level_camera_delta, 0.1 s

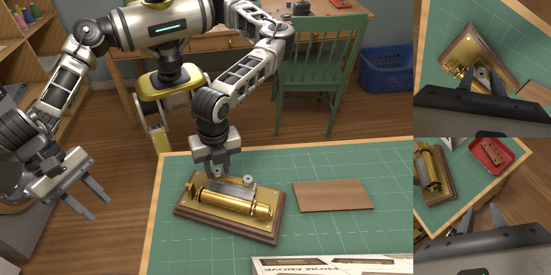R -273 452 280, 44 87 -24, -48 0 -88, 35. L -23 517 406, 0 100 0, 97 0 25, 34. Base. Camera 1413, -7 70 71, 100 10 0

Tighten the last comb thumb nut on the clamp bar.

L500500500500441500500 B500500500
